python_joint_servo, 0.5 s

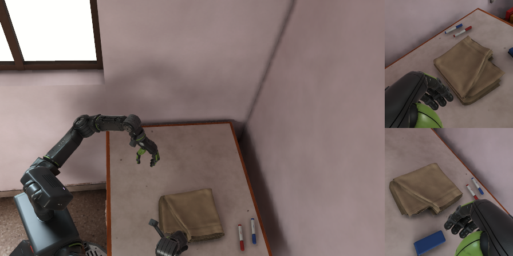R joints 115 75 -71 104 106 -100 35, 381 -336 335, -20 22 -96, 98 11 -18, 45, tips 15 17 124, 21 77 125, 4 77 125, -12 77 121, -27 79 109. L joints 102 28 -65 82 98 -91 31, 490 55 321, -29 -13 -95, -82 55 18, 46, tips 15 -16 124, 21 -77 125, 4 -77 125, -12 -78 122, -28 -79 109. Torso joints 350. Base. Camera 48 -704 1673, 43 47 -77, 83 -55 13
right.servo_j([2.000, 1.308, -1.231, 1.807, 1.850, -1.752, 0.604])
right.gripper.move(0.045)
right.move_thumb(0.015, 0.017, 0.124)
right.move_index(0.021, 0.077, 0.125)
right.move_middle(0.004, 0.077, 0.125)
right.move_ring(-0.012, 0.077, 0.121)
right.move_little(-0.027, 0.079, 0.109)
left.servo_j([1.784, 0.489, -1.141, 1.430, 1.711, -1.588, 0.539])
left.gripper.move(0.046)
left.move_thumb(0.015, -0.016, 0.124)
left.move_index(0.021, -0.077, 0.125)
left.move_middle(0.004, -0.077, 0.125)
left.move_ring(-0.012, -0.078, 0.122)
left.move_little(-0.028, -0.079, 0.109)
torso.move(0.350)
base.move(0.000, 0.000, 0.000)

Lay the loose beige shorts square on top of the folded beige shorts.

finish()
